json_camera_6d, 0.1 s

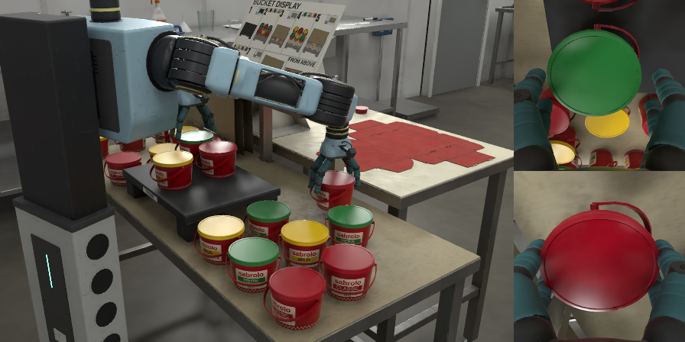R 213 32 1482, 1 93 37, -93 14 -33, 106, tips 20 -60 132, 19 62 132, -19 62 132, -19 -61 132. L -197 -128 1665, 1 93 38, -80 23 -56, 109, tips 20 62 133, 19 -63 132, -19 -63 133, -19 62 133. Base. Camera 675, -1 -93 -37
{"right": {"position": [0.213, 0.032, 1.482], "rotation": [0.356, 0.339, -0.871, -0.934, 0.138, -0.328], "gripper": 0.106, "thumb": [0.020, -0.060, 0.132], "index": [0.019, 0.062, 0.132], "middle": [-0.019, 0.062, 0.132], "ring": [-0.019, -0.061, 0.132]}, "left": {"position": [-0.197, -0.128, 1.665], "rotation": [0.601, 0.296, -0.742, -0.799, 0.230, -0.555], "gripper": 0.109, "thumb": [0.020, 0.062, 0.133], "index": [0.019, -0.063, 0.132], "middle": [-0.019, -0.063, 0.133], "ring": [-0.019, 0.062, 0.133]}, "base": [0.000, 0.000, 0.000]}

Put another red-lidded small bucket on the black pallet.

{"right": {"position": [0.181, -0.002, 1.429], "rotation": [0.379, 0.336, -0.862, -0.925, 0.145, -0.350], "gripper": 0.091, "thumb": [0.019, -0.020, 0.134], "index": [0.019, -0.002, 0.128], "middle": [-0.019, -0.002, 0.127], "ring": [-0.019, 0.002, 0.127]}, "left": {"position": [-0.251, -0.147, 1.662], "rotation": [0.716, 0.256, -0.649, -0.698, 0.268, -0.664], "gripper": 0.112, "thumb": [0.019, 0.064, 0.132], "index": [0.019, -0.064, 0.131], "middle": [-0.019, -0.064, 0.132], "ring": [-0.019, 0.065, 0.132]}, "base": [0.000, 0.000, 0.000]}
